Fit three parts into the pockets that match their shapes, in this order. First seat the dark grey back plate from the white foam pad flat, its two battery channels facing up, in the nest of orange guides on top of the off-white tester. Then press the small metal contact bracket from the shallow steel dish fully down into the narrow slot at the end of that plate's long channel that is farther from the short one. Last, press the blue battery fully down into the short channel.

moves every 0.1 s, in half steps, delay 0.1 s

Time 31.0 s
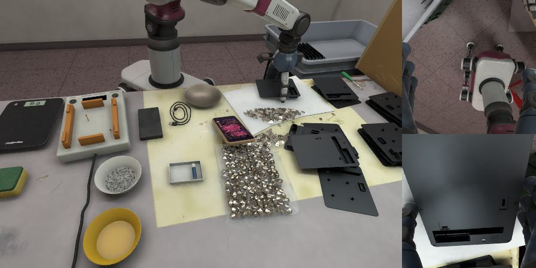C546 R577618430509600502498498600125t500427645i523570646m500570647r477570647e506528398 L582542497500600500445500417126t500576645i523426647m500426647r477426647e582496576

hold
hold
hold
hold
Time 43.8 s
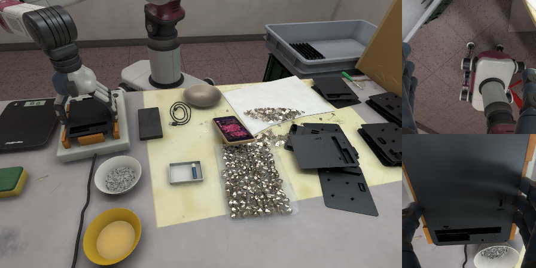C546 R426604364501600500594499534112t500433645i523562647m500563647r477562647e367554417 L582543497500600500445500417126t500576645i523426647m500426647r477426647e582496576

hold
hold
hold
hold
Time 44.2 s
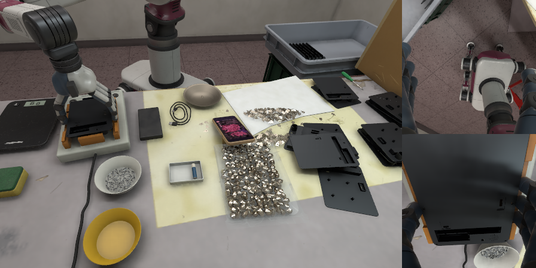C546 R426604364501600500594499534112t500433645i523562647m500563647r477562647e367554417 L582543497500600500445500417126t500576645i523426647m500426647r477426647e582496576

hold
hold
hold
hold
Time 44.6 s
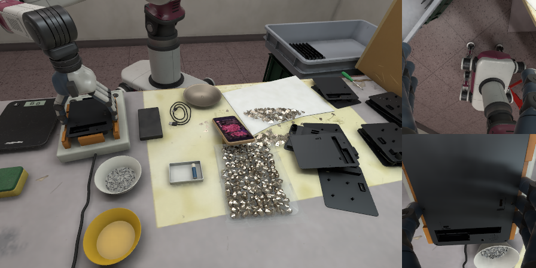C546 R426604364501600500594499534112t500433645i523562647m500563647r477562647e367554417 L582543497500600500445500417126t500576645i523426647m500426647r477426647e582496576

hold
hold
hold
hold
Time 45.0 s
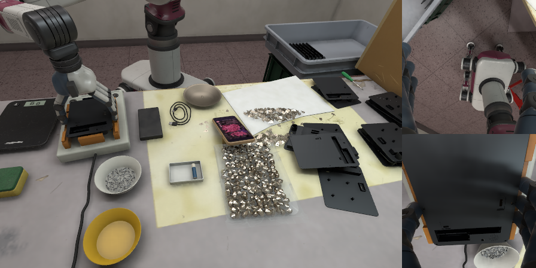C546 R426604364501600500594499534112t500433645i523562647m500563647r477562647e367554417 L582543497500600500445500417126t500576645i523426647m500426647r477426647e582496576

hold
hold
hold
hold
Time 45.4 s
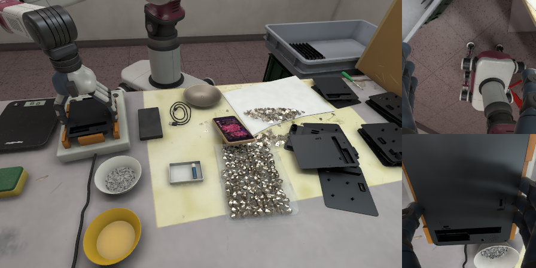C546 R426604364501600500594499534112t500433645i523562647m500563647r477562647e367554417 L582543497500600500445500417126t500576645i523426647m500426647r477426647e582496576

hold
hold
hold
hold
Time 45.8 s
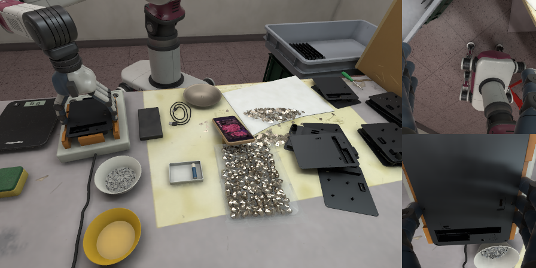C546 R426604364501600500594499534112t500433645i523562647m500563647r477562647e367554417 L582543497500600500445500417126t500576645i523426647m500426647r477426647e582496576

hold
hold
hold
hold
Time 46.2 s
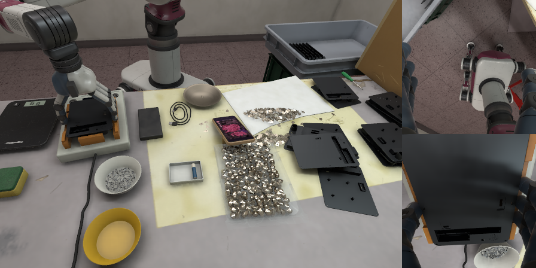C546 R426604364501600500594499534112t500433645i523562647m500563647r477562647e367554417 L582543497500600500445500417126t500576645i523426647m500426647r477426647e582496576

hold
hold
hold
hold
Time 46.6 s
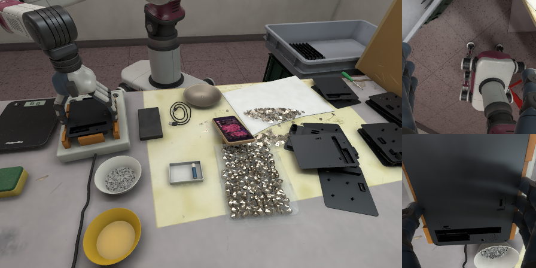C546 R426604364501600500594499534112t500433645i523562647m500563647r477562647e367554417 L582543497500600500445500417126t500576645i523426647m500426647r477426647e582496576

hold
hold
hold
hold
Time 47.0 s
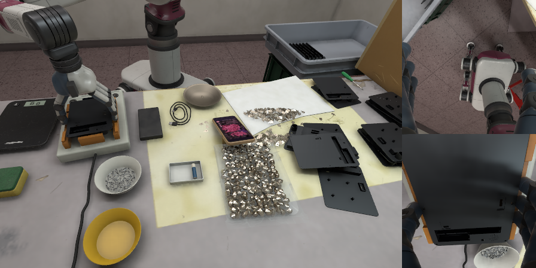C546 R426604364501600500594499534112t500433645i523562647m500563647r477562647e367554417 L582543497500600500445500417126t500576645i523426647m500426647r477426647e582496576

hold
hold
Rt500501500
Rt500499500i500500501r500500501
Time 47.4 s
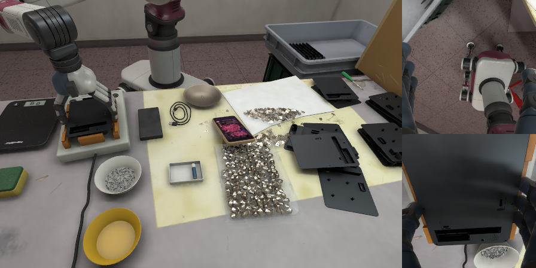C546 R426604364501600500594499534112t500433645i523562647m500563647r477562647e367554417 L582543497500600500445500417126t500576645i523426647m500426647r477426647e582496576

Rt500498500i500502500m500502500r500502500
Rt500497500i500503500m500503500r500503500
Rt500496500i500504500m500505500r500504500
Ri500504500r500504500
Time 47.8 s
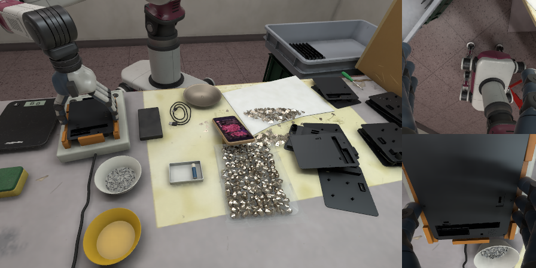C546 R426604364501600500594499534119t500430645i523566647m500566647r477565647e367554417 L582543497500600500445500417126t500576645i523426647m500426647r477426647e582496576

Ri500504500m500503500r500504500
hold
hold
Rm500501500r500501500
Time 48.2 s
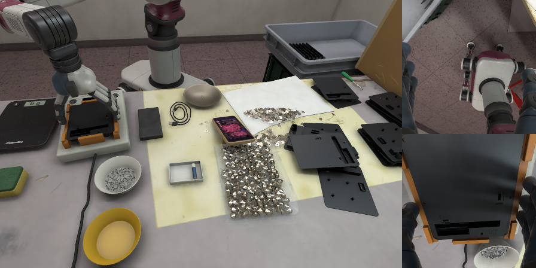C546 R426604364501600500594499534123t500428645i523570647m500569647r477569647e367554417 L582543497500600500445500417126t500576645i523426647m500426647r477426647e582496576

Ri500500499
hold
hold
Ri500501500
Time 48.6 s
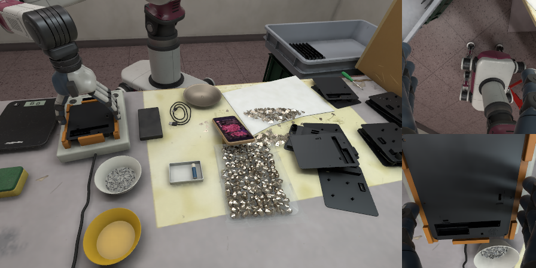C546 R426604364501600500594499534125t500428645i523569646m500570647r477570647e367554417 L582543497500600500445500417126t500576645i523426647m500426647r477426647e582496576

hold
hold
hold
R500462500
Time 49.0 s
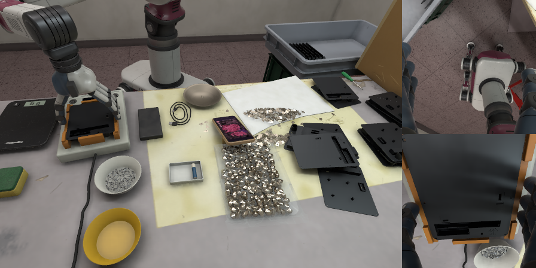C546 R426604364501600500594499533125t500428645i523570647m500570647r477570647e367554417 L582543497500600500445500417126t500576645i523426647m500426647r477426647e582496576

R500430500e499468490
R500442500e499466490
R500478500
hold
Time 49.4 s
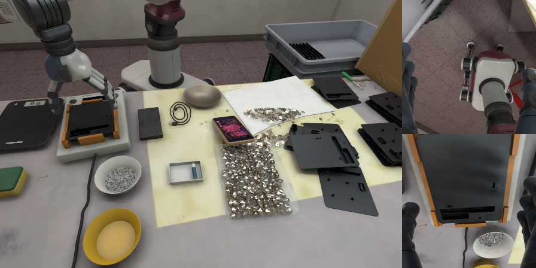C546 R426595364501600500594499534125t500428645i523570647m500570647r477570647e367550416 L582542497500600500445500417126t500576645i523426647m500426647r477426647e582496576

hold
hold
hold
R500500500
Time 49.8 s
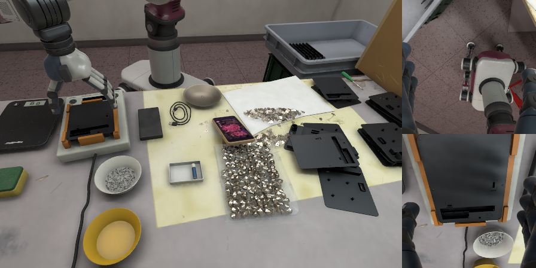C546 R426595364501600500594499534125t500428645i523570647m500570647r477570647e367550416 L582543497500600500445500417126t500576645i523426647m500426647r477426647e582496576

hold
hold
hold
hold
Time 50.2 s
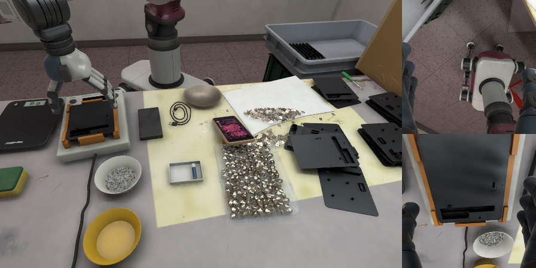C546 R426595364501600500594499534125t500428645i523570647m500570647r477570647e367550416 L582543497500600500445500417126t500576645i523426647m500426647r477426647e582496576

hold
hold
hold
hold
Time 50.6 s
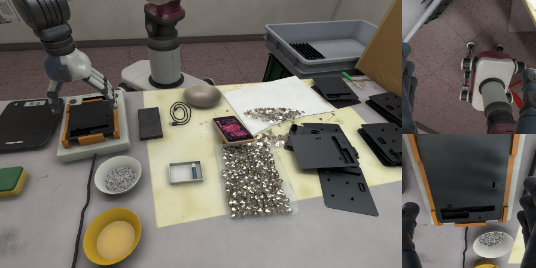C546 R426595364501600500594499534125t500428645i523570647m500570647r477570647e367550416 L582543497500600500445500417126t500576645i523426647m500426647r477426647e582496576

hold
hold
hold
hold
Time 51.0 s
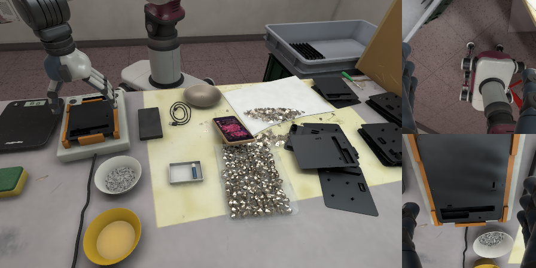C546 R426595364501600500594499534125t500428645i523570647m500570647r477570647e367550416 L582543497500600500445500417126t500576645i523426647m500426647r477426647e582496576

hold
hold
hold
hold
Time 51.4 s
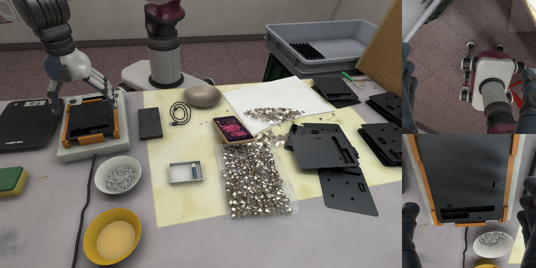C546 R426595364501600500594499534125t500428645i523570647m500570647r477570647e367550416 L582543497500600500445500417126t500576645i523426647m500426647r477426647e582496576

hold
hold
hold
hold
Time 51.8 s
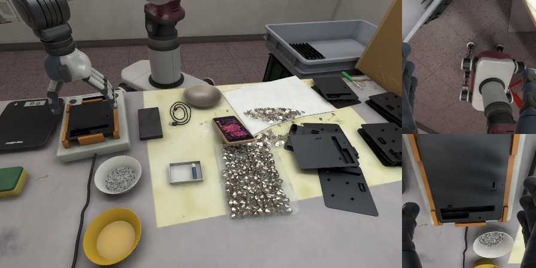C546 R426595364501600500594499534125t500428645i523570647m500570647r477570647e367550416 L582543497500600500445500417126t500576645i523426647m500426647r477426647e582496576

hold
hold
hold
hold
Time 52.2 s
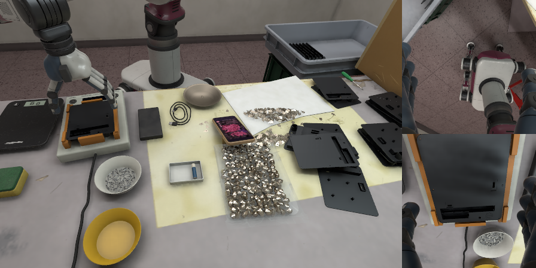C546 R426595364501600500594499534125t500428645i523570647m500570647r477570647e367550416 L582543497500600500445500417126t500576645i523426647m500426647r477426647e582496576

hold
hold
hold
hold
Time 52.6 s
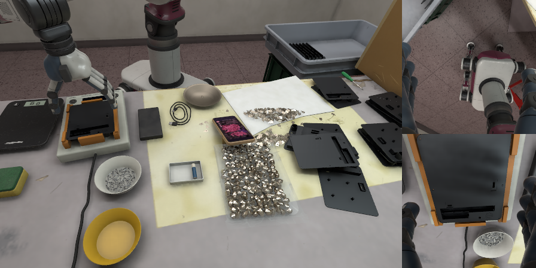C546 R426595364501600500594499534125t500428645i523570647m500570647r477570647e367550416 L582543497500600500445500417126t500576645i523426647m500426647r477426647e582496576

hold
hold
hold
hold
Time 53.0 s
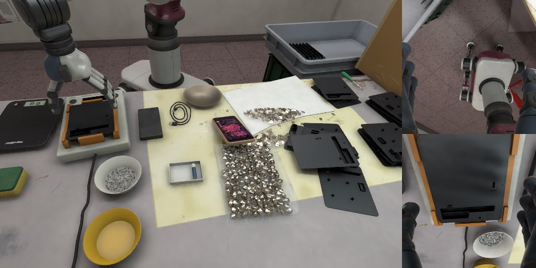C546 R426595364501600500594499534125t500428645i523570647m500570647r477570647e367550416 L582543497500600500445500417126t500576645i523426647m500426647r477426647e582496576

hold
hold
hold
hold
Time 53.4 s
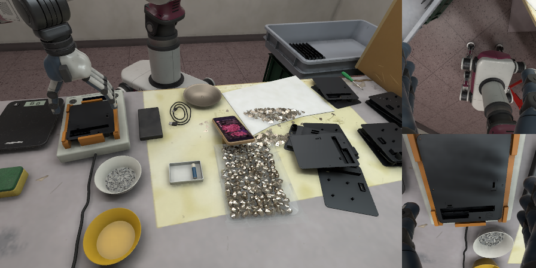C546 R426595364501600500594499534125t500428645i523570647m500570647r477570647e367550416 L582543497500600500445500417126t500576645i523426647m500426647r477426647e582496576

hold
hold
hold
hold
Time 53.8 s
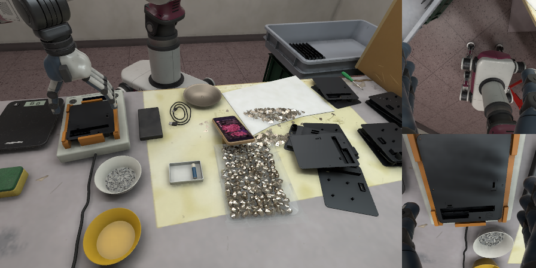C546 R426595364501600500594499534125t500428645i523570647m500570647r477570647e367550416 L582543497500600500445500417126t500576645i523426647m500426647r477426647e582496576

hold
hold
hold
hold
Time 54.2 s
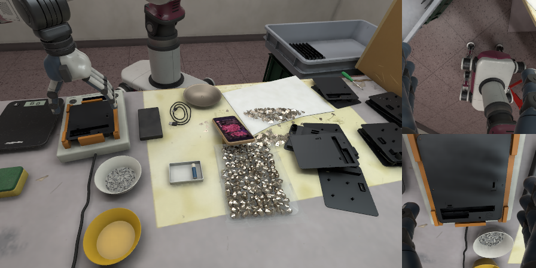C546 R426595364501600500594499534125t500428645i523570647m500570647r477570647e367550416 L582543497500600500445500417126t500576645i523426647m500426647r477426647e582496576

hold
Ri500504499r500504498
Rt500499500i500515494m500502499r500515494
Rt500497500i500520491m500503499r500524489
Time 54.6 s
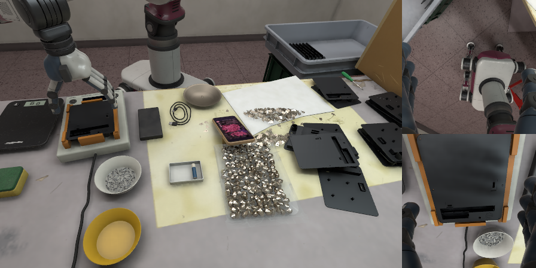C546 R426595364501600500594499534126t500427645i523579644m500571647r477579644e367550416 L582543497500600500445500417126t500576645i523426647m500426647r477426647e582496576

Rt500497500i500521489m500504500r500524487
Ri500516490r500517489
Ri500510493m500501500r500510492
Ri500508494
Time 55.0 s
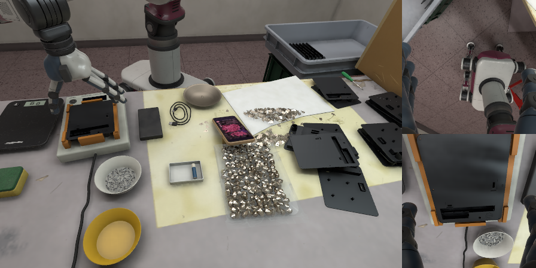C546 R426595364501600500594499534126t500425645i523597633m500574647r477601631e367550416 L582543497500600500445500417126t500576645i523426647m500426647r477426647e582496576

hold
Rr500503497
R502500500500498500500t500504500m500497500r500503497
R522500505502478502500t500512500m500488500
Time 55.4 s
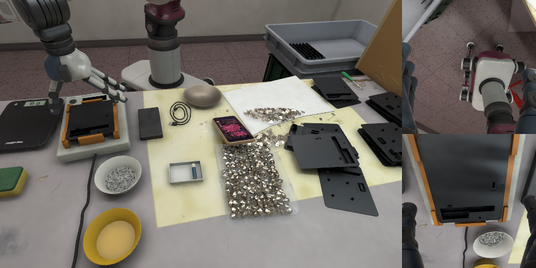C546 R427595364501600500594499535126t500427645i523603629m500572647r477599632e367550416 L582542497500600500445500417126t500576645i523426647m500426647r477426647e582496576

R545500513502452502500t500512500m500488500
R559500516502438502500t500510500m500489500
R561502518502436502500t500508500m500489500
R561502518504436502500t500506500m500489500
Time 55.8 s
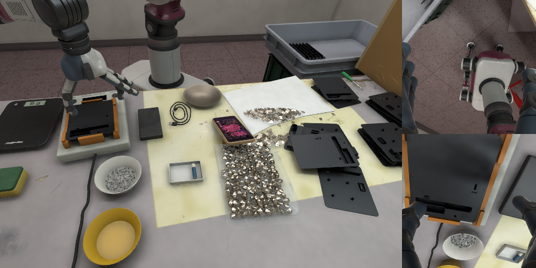C546 R437595367499600502574500567102t500439646i523603629m500558647r477599632e371547408 L582543497500600500445500417126t500576645i523426647m500426647r477426647e582496576

R561500518502438502500t500506500m500489500
R561500518502438502500t500506499m500489498
R561502518502436502500t500507499m500489493
R561502516502436502500t500508499m500488488
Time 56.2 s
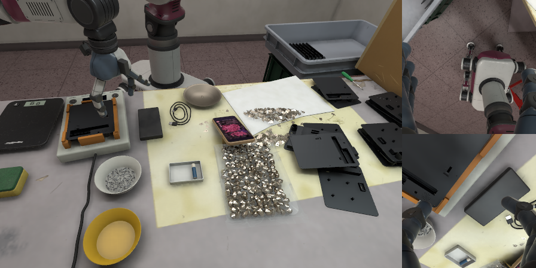C546 R450595371496600502537500593080t500446645i523603629m500543644r477599632e378544398 L582542497500600500445500417126t500576645i523426647m500426647r477426647e582496576

R561502518502438502500t500509499m500487486
R561500518500438502500t500509496m500489490
R561500518500438502500t500510493m500489495
R559500518500436502500t500509491m500490499
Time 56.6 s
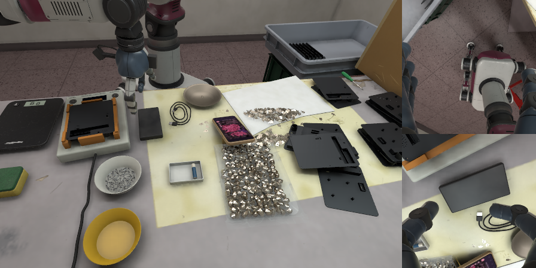C546 R462595374493600500492500600054t500456642i523603629m500528631r477599632e388540389 L582542497500600500445500417126t500576645i523426647m500426647r477426647e582496576

R559502520500436502500t500513487m500488500
R557504524500438502500t500511490m500488500
R554506529498438502500t500508494m500495500
R548510537498438502500t500506498m500496500
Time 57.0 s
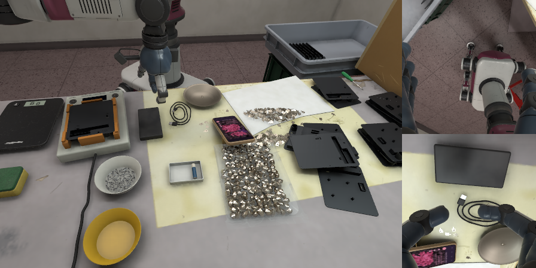C546 R474596379492600496449499586028t500470629i523603629m500515631r477599632e399537381 L582543497500600500445500417126t500576645i523426647m500426647r477426647e582496576

R546512541498436502500t500505500m500498500
R543514545498436502500t500508501
R543514545498438500500t500510500
R541514547498438500500t500505498i500499501m500494497r500503498
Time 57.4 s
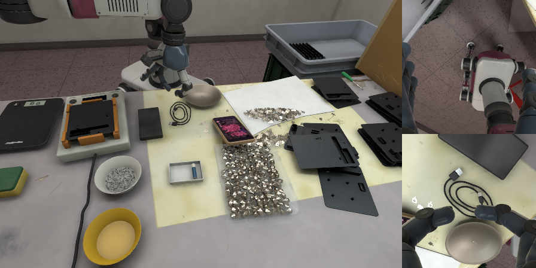C546 R484599389494599490413500550017t500479629i523603629m500513631r477599632e410534376 L582543497500600500445500417126t500576645i523426647m500426647r477426647e582496576

R541514547498436500500t500502500i500500499m500499500r500504497
R541514547498436500500t500504500e557498484
R543514545498438500500i500501499e557502484
R541514545498438500500t500501500m500500499
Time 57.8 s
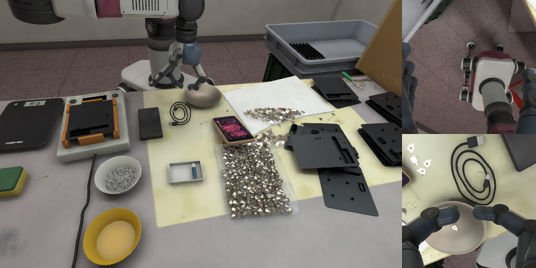C546 R492602397498599486401500512012t500482629i523599632m500512630r477601630e422533372 L582543497500600500445500417126t500576645i523426647m500426647r477426647e582496576

R541514545498438500500t500505497i500501499m500492495r500499501
R537518544498442498500t500503500i500503497m500501501r500502498
R531522544498448498500m500503502
R523526542500466498500r500502498
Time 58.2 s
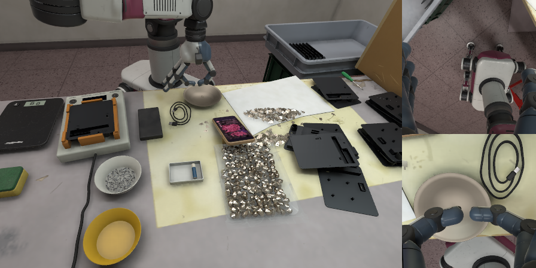C546 R500606407504599485405500470008t500485629i523599632m500511630r477601631e434533370 L582542497500600500445500417126t500576645i523426647m500426647r477426647e582496576

R518530539r500502498
R514534537
R510536537r500503497
R504524524500500500500
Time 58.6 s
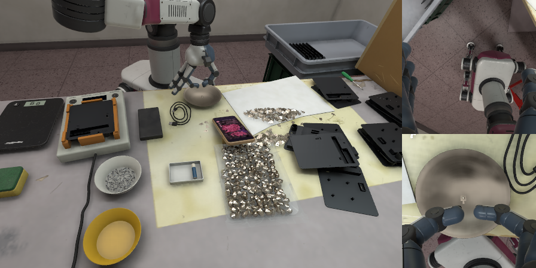C546 R503612415506599485407500465010t500485629i523599632m500513631r477601631e444535369 L582543497500600500445500417126t500576645i523426647m500426647r477426647e582496576

R501510510
hold
hold
hold
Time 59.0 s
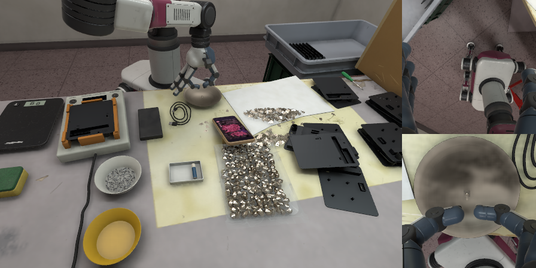C546 R503614416506599485407500464010t500485629i523599632m500513631r477601631e446536369 L582542497500600500445500417126t500576645i523426647m500426647r477426647e582496576

hold
hold
hold
hold
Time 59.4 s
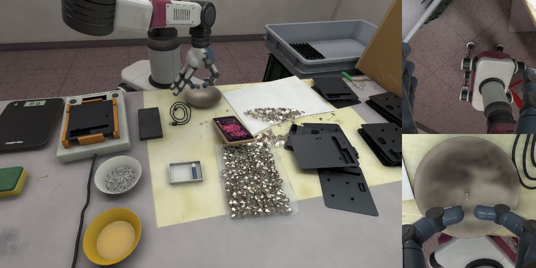C546 R503614416506599485407500464010t500485629i523599632m500513631r477601631e446536369 L582543497500600500445500417126t500576645i523426647m500426647r477426647e582496576

hold
hold
hold
hold
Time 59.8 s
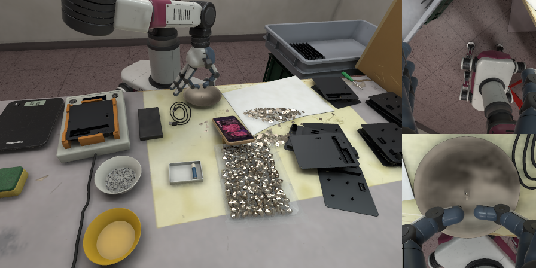C546 R503614416506599485407500464010t500485629i523599632m500513631r477601631e446536369 L582543497500600500445500417126t500576645i523426647m500426647r477426647e582496576

hold
hold
hold
hold
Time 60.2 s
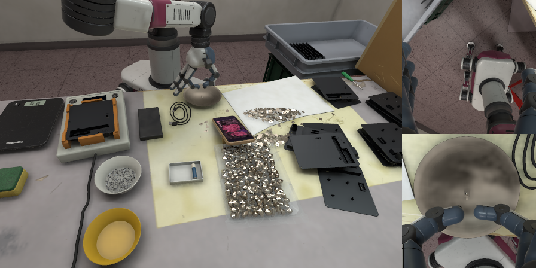C546 R503614416506599485407500464010t500485629i523599632m500513631r477601631e446536369 L582543497500600500445500417126t500576645i523426647m500426647r477426647e582496576

hold
hold
hold
hold
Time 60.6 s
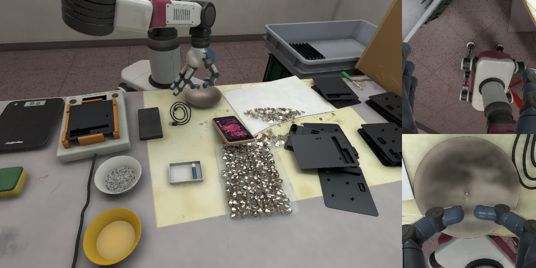C546 R503614416506599485407500464010t500485629i523599632m500513631r477601631e446536369 L582543497500600500445500417126t500576645i523426647m500426647r477426647e582496576

hold
hold
hold
hold
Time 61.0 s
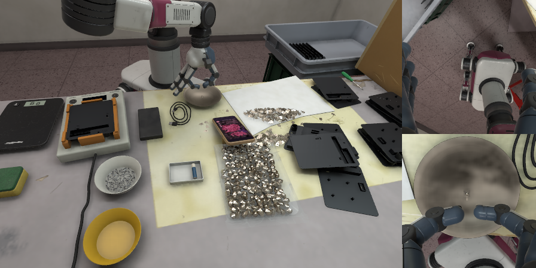C546 R503614416506599485407500464010t500485629i523599632m500513631r477601631e446536369 L582543497500600500445500417126t500576645i523426647m500426647r477426647e582496576

hold
hold
hold
hold
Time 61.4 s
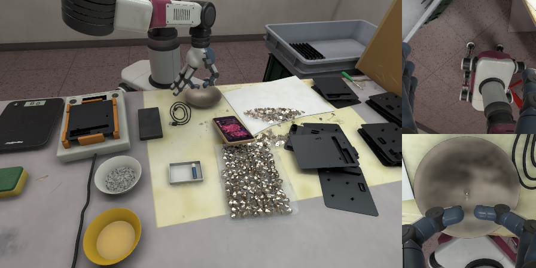C546 R503614416506599485407500464010t500485629i523599632m500513631r477601631e446536369 L582543497500600500445500417126t500576645i523426647m500426647r477426647e582496576

hold
hold
hold
hold
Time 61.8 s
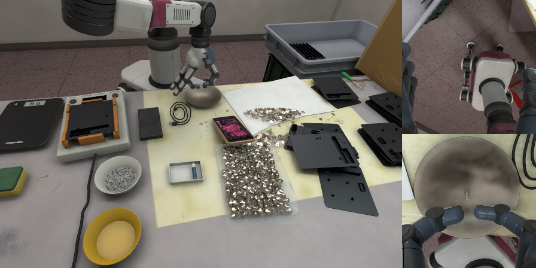C546 R503614416506599485407500464010t500485629i523599632m500513631r477601631e446536369 L582543497500600500445500417126t500576645i523426647m500426647r477426647e582496576

hold
hold
hold
hold
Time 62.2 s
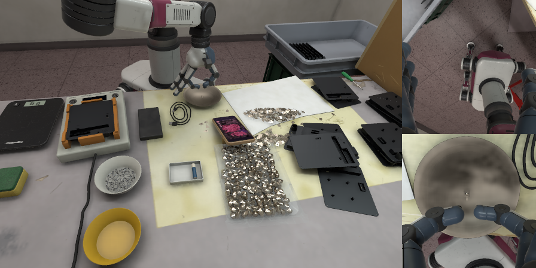C546 R503614416506599485407500464010t500485629i523599632m500513631r477601631e446536369 L582543497500600500445500417126t500576645i523426647m500426647r477426647e582496576

hold
hold
hold
hold
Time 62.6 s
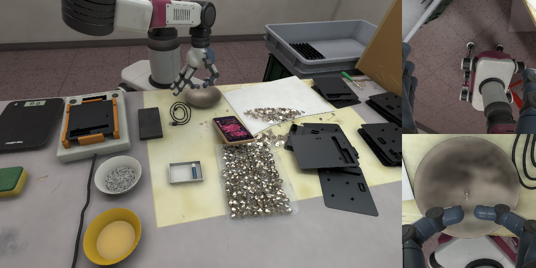C546 R503614416506599485407500464010t500485629i523599632m500513631r477601631e446536369 L582543497500600500445500417126t500576645i523426647m500426647r477426647e582496576

hold
hold
hold
hold
